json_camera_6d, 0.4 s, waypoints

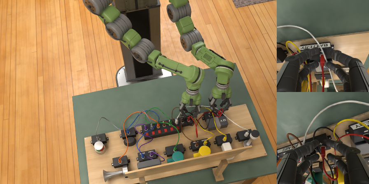R 260 110 1547, 2 75 66, 98 10 -15, 14, tips 18 -16 147, 18 15 146, -18 17 147, -18 -17 147. L 413 79 1550, 8 73 68, 100 -6 -5, 15, tips 18 16 146, 18 -15 147, -18 -17 146, -18 17 146. Base. Camera 1496, -8 -49 -87
{"right": {"position": [0.260, 0.110, 1.547], "rotation": [0.178, -0.657, 0.733, 0.984, 0.104, -0.145], "gripper": 0.014, "thumb": [0.018, -0.016, 0.147], "index": [0.018, 0.015, 0.146], "middle": [-0.018, 0.017, 0.147], "ring": [-0.018, -0.017, 0.147]}, "left": {"position": [0.413, 0.079, 1.550], "rotation": [0.001, -0.684, 0.729, 0.997, -0.057, -0.055], "gripper": 0.015, "thumb": [0.018, 0.016, 0.146], "index": [0.018, -0.015, 0.147], "middle": [-0.018, -0.017, 0.146], "ring": [-0.018, 0.017, 0.146]}, "base": [0.000, 0.000, 0.000]}

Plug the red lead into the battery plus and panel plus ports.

{"right": {"position": [0.260, 0.075, 1.529], "rotation": [0.143, -0.630, 0.764, 0.989, 0.065, -0.132], "gripper": 0.018, "thumb": [0.018, -0.018, 0.147], "index": [0.018, 0.018, 0.146], "middle": [-0.018, 0.018, 0.147], "ring": [-0.018, -0.018, 0.147]}, "left": {"position": [0.410, 0.044, 1.534], "rotation": [-0.012, -0.651, 0.759, 0.996, -0.073, -0.047], "gripper": 0.019, "thumb": [0.018, 0.019, 0.146], "index": [0.018, -0.019, 0.147], "middle": [-0.018, -0.019, 0.146], "ring": [-0.018, 0.019, 0.147]}, "base": [0.000, 0.000, 0.000]}
